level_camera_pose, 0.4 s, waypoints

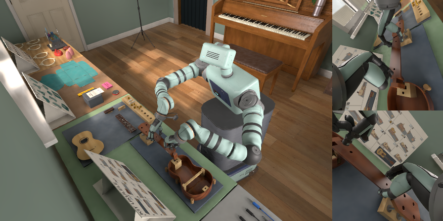R -110 886 782, 3 100 -5, -77 -1 -63, 31, tips 12 17 104, 20 61 105, 5 60 105. L -30 864 684, 0 100 0, 97 0 -26, 0, tips 18 -37 68, 15 -38 104, 5 -37 62. Base. Camera 1003, -4 66 75, 100 7 0
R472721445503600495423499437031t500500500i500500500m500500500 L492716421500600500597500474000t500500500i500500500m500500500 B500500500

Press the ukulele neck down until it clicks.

R472723445501600494423497437016t501513497i500494499m500493498 L493719421500600500596500474000t501500500i500498500
